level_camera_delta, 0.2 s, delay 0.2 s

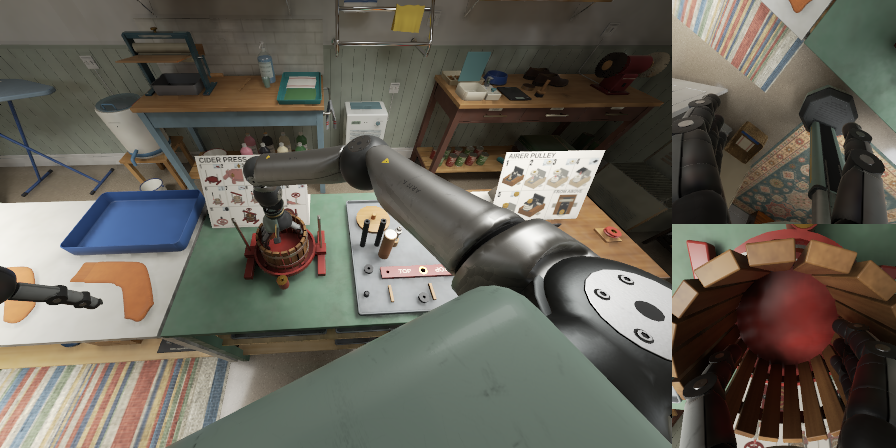R -178 675 451, 2 100 1, -97 2 -24, 103, tips 0 -58 148, 23 59 148, 0 63 149, -23 61 148. L -471 375 82, -15 98 -13, 77 20 60, 126, tips 0 76 145, 23 -74 147, 0 -74 147, -23 -74 147. Base. Head -24 52. Camera 1593, 1 79 61, 100 -1 0

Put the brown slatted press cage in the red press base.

R498500499500500500513t500490497i500507498m500503498r500505498 L500500500500500500500 B500500500
